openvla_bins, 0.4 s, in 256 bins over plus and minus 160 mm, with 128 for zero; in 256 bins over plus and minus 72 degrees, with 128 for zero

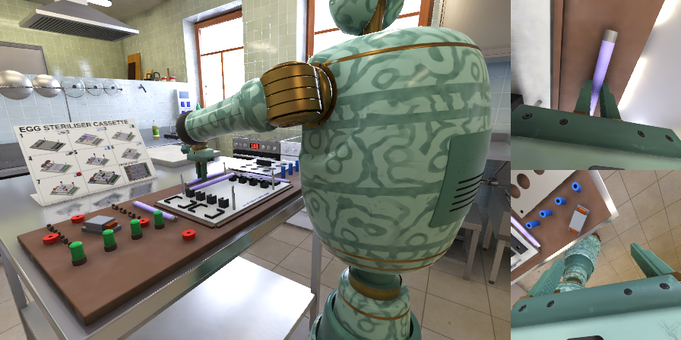R 306 -199 1028, 3 97 26, 84 -16 52, 110. L -214 33 1015, 3 96 26, -79 -14 59, 15. Base. Camera 323, -3 -97 -26

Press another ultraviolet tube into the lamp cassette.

128 128 128 128 128 128 255 134 89 104 128 128 128 0 128 128 128
